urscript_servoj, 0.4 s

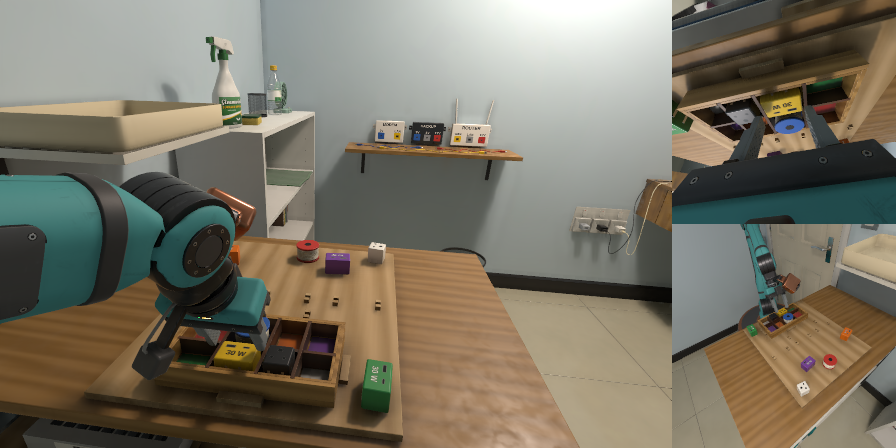R joints 21 -31 135 11 50 -25, 422 -103 81, 45 -1 -89, 2 100 0, 57. Camera 58 -268 402, 92 9 -37, 11 -99 3
servoj([0.3672, -0.5338, 2.3604, 0.1982, 0.8791, -0.4406])
rq_move(124)

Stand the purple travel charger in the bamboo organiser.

servoj([0.3695, -0.3864, 2.2400, 0.2263, 0.8483, -0.4844])
rq_move(86)
